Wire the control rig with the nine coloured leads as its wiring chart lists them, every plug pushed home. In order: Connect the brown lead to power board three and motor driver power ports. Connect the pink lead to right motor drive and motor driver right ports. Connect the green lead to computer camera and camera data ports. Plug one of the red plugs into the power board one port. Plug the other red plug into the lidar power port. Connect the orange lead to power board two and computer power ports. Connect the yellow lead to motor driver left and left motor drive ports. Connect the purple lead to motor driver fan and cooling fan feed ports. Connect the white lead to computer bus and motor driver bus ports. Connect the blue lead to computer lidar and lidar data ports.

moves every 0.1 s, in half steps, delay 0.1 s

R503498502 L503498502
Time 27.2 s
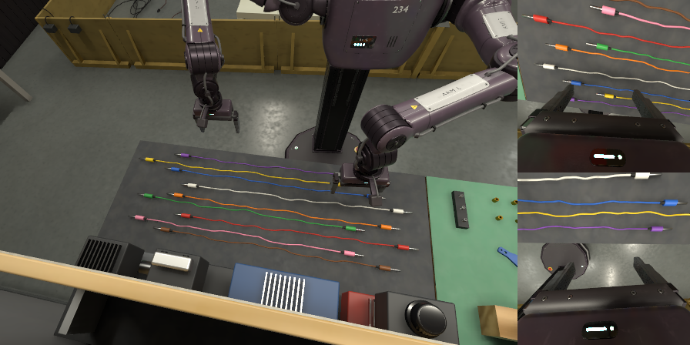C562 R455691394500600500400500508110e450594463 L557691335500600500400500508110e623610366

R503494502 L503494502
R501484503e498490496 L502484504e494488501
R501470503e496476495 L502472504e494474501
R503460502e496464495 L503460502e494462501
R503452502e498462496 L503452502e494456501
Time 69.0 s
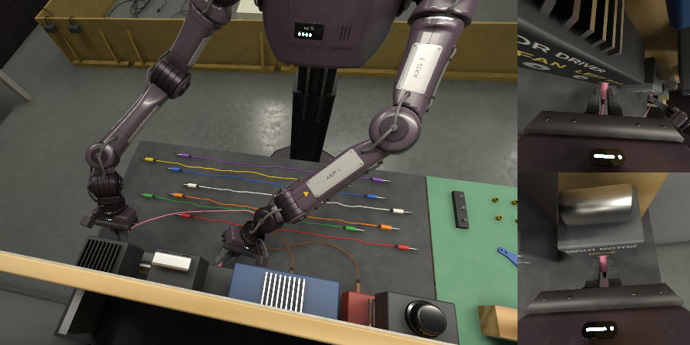C562 R381709302490582444402500518013e430640405 L459709289431560459431429513013e566625343

R504496501498500499514 L504496501499500502520
R504496501498500499511
hold
R503496502499500502500
hold
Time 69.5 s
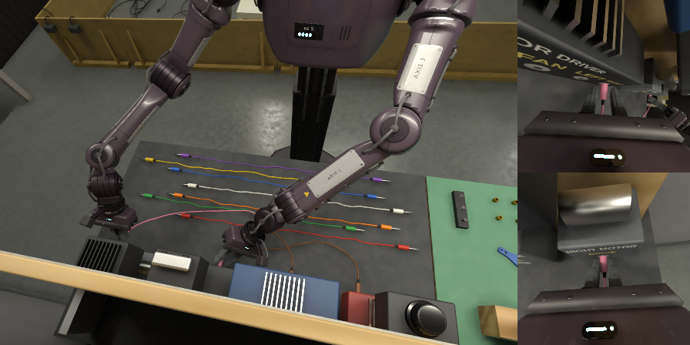C562 R381709302490582444402500518024e430640405 L459709288431560459431429513033e566625343

hold
R504490512 L508494510
R506478526 L520486521
R511470547500502500500 L537478535498498499500
R516466569500508500500 L550474551499494497500e561486474
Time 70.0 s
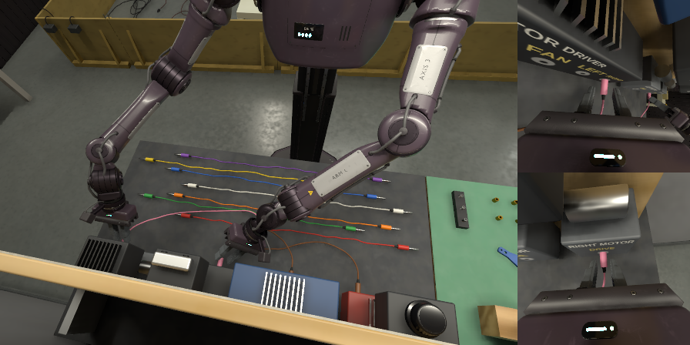C562 R382705308489582444402500519024e430641412 L463707293432560458430429513033e574624339

R521468585500514500500 L558476564499490494500e562488480
R522474598500520500500 L562482572497488493500e560494488
R521482597500528500500 L568484571498486492500e556496493
R519488586500534500500 L575484564500482490500e551496496
R514494571498536499500 L583486555499478487500e549498500
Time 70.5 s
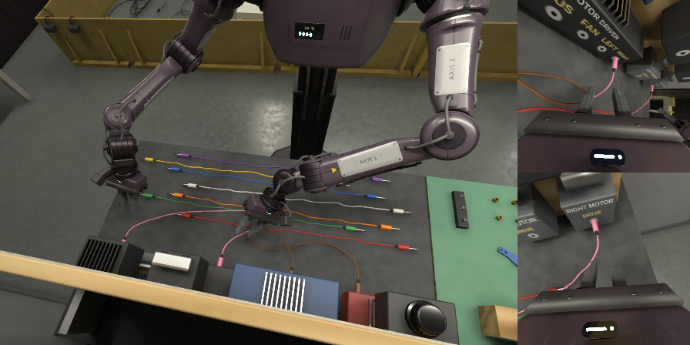C562 R386699332477582448408500540024e437645438 L480701311442564450425434504033e591622336

R512498557500536500500 L589486547499476484500e547502503
R510500548500538500500 L592484539499474484500
R509502543500538500500 L593482530500472483500e555522523
R509504540500536500500 L597484525501470481500e557530530
R510502541500536500500 L599488525503470482500
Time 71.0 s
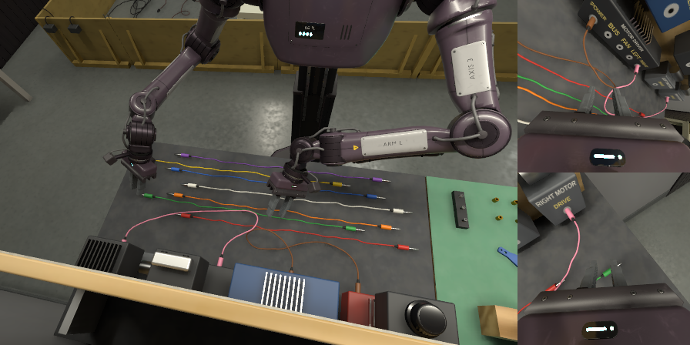C562 R388699346461582458428501569024e448647448 L505696322466571439417447484033e607625340

R510502541502536501500 L599494525503470482500
R510502541502536501500 L601500526503468482500
R508502542500538500500 L599506525504468481500
R509502540499538502500 L599512525505470482500
R510504538499536502500 L599518525507470483500
